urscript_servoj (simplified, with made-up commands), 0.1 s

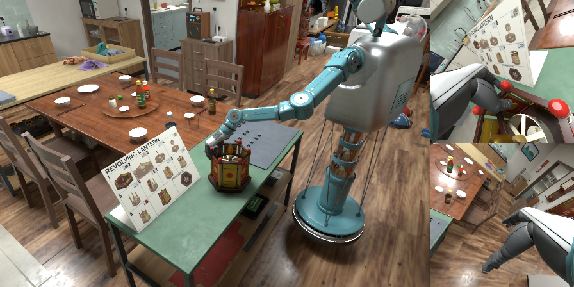R joints 121 21 -60 83 77 -115 57, 460 -109 691, 0 0 -100, 100 0 0, 96, tips 15 -12 123, 21 106 124, 4 106 125. L joints -13 65 18 58 39 -51 54, 271 798 163, 0 0 -100, -22 -98 0, 12, tips 15 -28 124, 16 -66 126, 6 -44 72. Torso joints 404. Base. Camera -550 1433 927, 65 -51 -55, -62 -79 0
right: servoj([2.1086, 0.3600, -1.0432, 1.4551, 1.3416, -2.0085, 1.0014])
right: rq_move(0)
right: set_thumb([0.015, -0.012, 0.123])
right: set_index([0.021, 0.106, 0.124])
right: set_middle([0.004, 0.106, 0.125])
left: servoj([-0.2250, 1.1280, 0.3079, 1.0181, 0.6847, -0.8963, 0.9446])
left: rq_move(223)
left: set_thumb([0.015, -0.028, 0.124])
left: set_index([0.016, -0.066, 0.126])
left: set_middle([0.006, -0.044, 0.072])
set_torso([0.404])
set_base([0.000, 0.000, 0.0000])

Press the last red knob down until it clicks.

right: servoj([2.1073, 0.3614, -1.0430, 1.4579, 1.3419, -2.0084, 1.0027])
left: servoj([-0.2986, 1.1638, 0.3488, 1.0638, 0.7206, -0.9175, 0.9687])
left: rq_move(215)
left: set_thumb([0.015, -0.026, 0.124])
left: set_index([0.016, -0.068, 0.126])
left: set_middle([0.006, -0.044, 0.074])
